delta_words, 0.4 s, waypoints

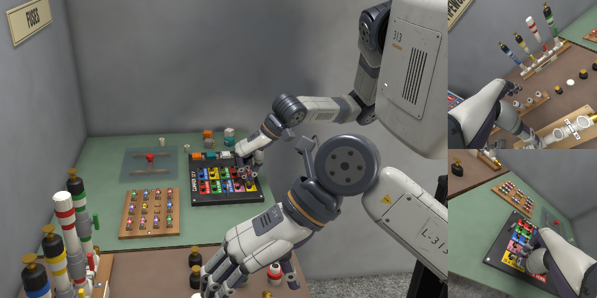R 67 589 976, 0 100 0, -100 0 -4, 0, tips 15 40 124, 17 52 125, 7 43 72, -10 40 64, -21 39 58. L 39 425 415, 0 100 -1, 99 0 12, 96, tips 15 12 123, 21 -106 124, 4 -106 125, -13 -107 122, -28 -104 102. Base. Camera 629, 0 46 89, 100 0 0

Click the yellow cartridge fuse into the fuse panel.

R right 2 down 17 tipright 1t501507498i502492497m500500496r500500496l500501497 L left 1 away 1 tipaway 0 B500500500
